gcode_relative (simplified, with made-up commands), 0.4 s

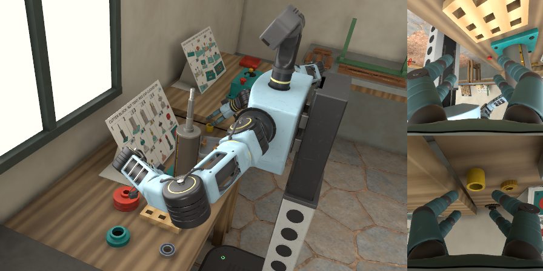R 374 -430 73, 67 -10 -73, 15 99 0, 50, tips 19 -33 131, 19 33 131, -19 33 131, -19 -33 131. L 291 218 153, -36 -58 -73, 84 -54 1, 67, tips 18 41 131, 19 -42 131, -19 -40 131, -19 41 131. Base. Camera -81 1073 954, 26 -80 -53, -92 -37 11

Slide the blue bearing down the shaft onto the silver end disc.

T1 G91 G1 X0.0 Y0.0 Z0.0 A0.0 B0.0 C0.0 S49.9
T2 G91 G1 X-26.3 Y71.1 Z-52.0 A0.0 B0.1 C-3.2 S66.6
